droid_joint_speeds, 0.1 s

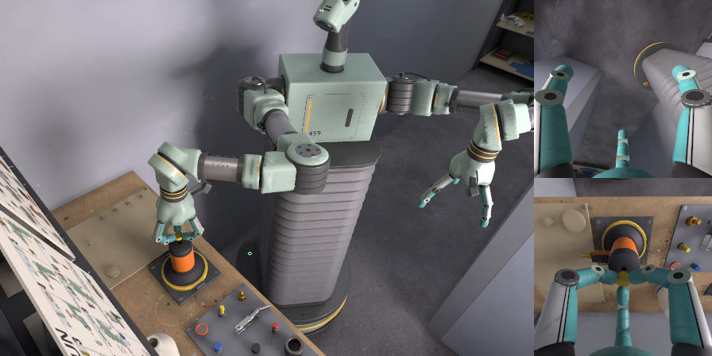R joints 98 -16 89 118 50 105 36, 375 -435 156, 3 -5 -100, 99 13 2, 16, tips 0 -16 132, 15 8 132, -14 8 132. L joints 111 51 -86 117 -114 127 -66, 404 240 262, 0 0 -100, 0 -100 0, 142, tips 0 82 147, 71 -41 147, -71 -41 147. Torso joints 372. Base. Camera 974 -329 929, -71 13 -69, 12 99 5

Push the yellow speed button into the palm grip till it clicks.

[-0.28, -0.25, -0.22, 0.36, 0.54, -0.17, -0.04, 0.99, 0.000, 0.000, 0.000, 0.000, 0.000, 0.000, 0.000, 0.000, 0.000, 0.00, 0.00, 0.00, 0.00, 0.00, 0.00, 0.00, 0.00, 0.000, 0.000, 0.000, 0.000, 0.000, 0.000, 0.000, 0.000, 0.000, 0.000, 0.000, 0.000, 0.00]
